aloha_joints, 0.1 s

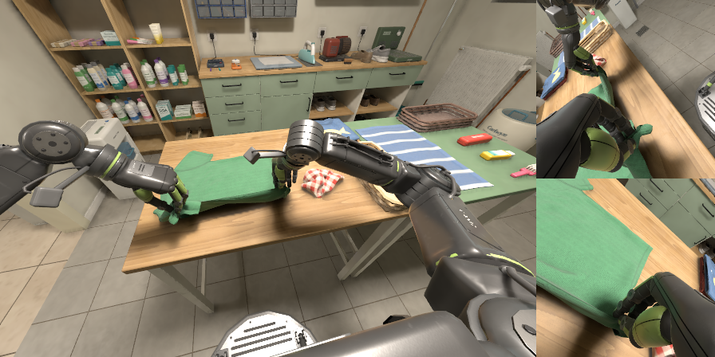R joints 70 39 -61 121 54 -102 67, 449 -129 74, -13 0 -99, 99 1 -13, 0, tips 15 50 120, 25 54 126, 3 55 126, -12 48 122, -28 49 109. L joints 73 56 -59 111 109 -79 -36, 401 161 113, 1 0 -100, 0 100 0, 0, tips 17 -45 122, 22 -61 126, 3 -59 125, -12 -53 122, -27 -54 110. Torso joints 300. Base. Head -12 45. Camera 101 -17 471, 69 -15 -71, -21 -98 0
[1.279, 0.973, -1.023, 1.940, 1.896, -1.382, -0.629, 0.00, 0.017, -0.045, 0.122, 0.022, -0.061, 0.126, 0.003, -0.059, 0.125, -0.012, -0.053, 0.122, -0.027, -0.054, 0.110, 1.213, 0.683, -1.065, 2.104, 0.949, -1.775, 1.173, 0.00, 0.015, 0.050, 0.120, 0.025, 0.054, 0.126, 0.003, 0.055, 0.126, -0.012, 0.048, 0.122, -0.028, 0.049, 0.109, 0.300, 0.000, 0.000, 0.000, -0.209, 0.785]

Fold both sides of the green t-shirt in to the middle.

[1.333, 0.947, -1.049, 1.874, 1.917, -1.403, -0.652, 0.00, 0.020, -0.070, 0.108, 0.020, -0.040, 0.118, 0.004, -0.049, 0.121, -0.012, -0.053, 0.122, -0.027, -0.054, 0.110, 1.230, 0.669, -1.058, 2.064, 0.965, -1.775, 1.151, 0.00, 0.019, 0.071, 0.108, 0.019, 0.034, 0.116, 0.004, 0.045, 0.121, -0.012, 0.048, 0.122, -0.027, 0.049, 0.109, 0.299, 0.000, 0.000, 0.000, -0.209, 0.785]
